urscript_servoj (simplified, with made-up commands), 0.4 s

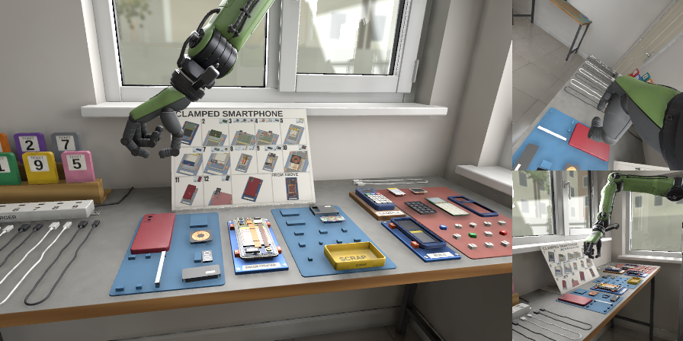R joints -50 112 99 -10 114, 481 -461 214, 6 0 -100, 100 -5 6, 8, tips 18 29 106, 18 61 108, 6 43 74, -10 40 66. Torso joints 787. Base. Camera 383 94 375, -16 -93 -32, -99 17 2
servoj([-0.8801, 1.9575, 1.7212, -0.1789, 1.9965])
rq_move(233)
set_thumb([0.018, 0.029, 0.106])
set_index([0.018, 0.061, 0.108])
set_middle([0.006, 0.043, 0.074])
set_ring([-0.010, 0.040, 0.066])
set_torso([0.787])
set_base([0.000, 0.000, 0.0000])

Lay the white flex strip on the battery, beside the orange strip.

servoj([-0.8766, 1.9520, 1.7238, -0.1815, 1.9908])
rq_move(242)
set_thumb([0.018, 0.031, 0.106])
set_index([0.018, 0.059, 0.107])
set_middle([0.006, 0.043, 0.073])
set_ring([-0.010, 0.040, 0.065])
set_torso([0.785])
set_base([0.000, 0.000, -0.0002])
